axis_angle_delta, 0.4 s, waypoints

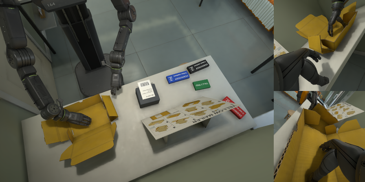R 573 -157 773, 2 2 -100, 45 89 3, 81, tips 12 -9 103, 18 89 104, 3 90 105, -11 90 102, -24 88 85. L 471 81 806, 10 -15 -98, -92 36 -14, 56, tips 12 -5 104, 20 -74 105, 6 -74 105, -8 -34 55, -18 -33 49. Base. Camera 899 61 1740, -36 14 -92, 37 93 0

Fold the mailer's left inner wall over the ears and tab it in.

right position: 0.0 0.0 -0.9; rotation: -0.71 0.69 -0.14 1.7; gripper: 6.8; thumb: 0.1 1.2 0.3; index: -0.1 -0.8 0.2; middle: 0.0 -0.5 0.1; ring: 0.0 0.1 0.0; little: 0.0 0.0 0.0
left position: 0.2 -0.1 -0.1; rotation: 0.26 0.81 -0.52 0.1; gripper: 5.7; thumb: 0.0 0.0 0.0; index: 0.0 0.0 0.0; middle: 0.0 0.0 0.0; ring: 0.0 0.0 -0.1; little: 0.0 0.0 0.0
base: 0.0 0.0 0.0
